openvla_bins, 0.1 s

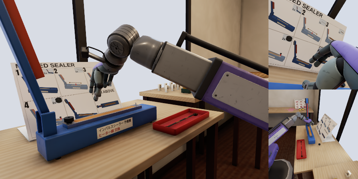R -135 13 587, -28 91 31, -34 -40 85, 42, tips 15 19 122, 23 76 123, 6 76 123, -8 31 78, -18 32 69. Base. Camera 236, -4 -99 -13

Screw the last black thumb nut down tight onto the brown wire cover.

137 125 143 136 117 130 114 128 128 128 128 128 128 128 128 128 128 128 128 128 128 128 128 128 128
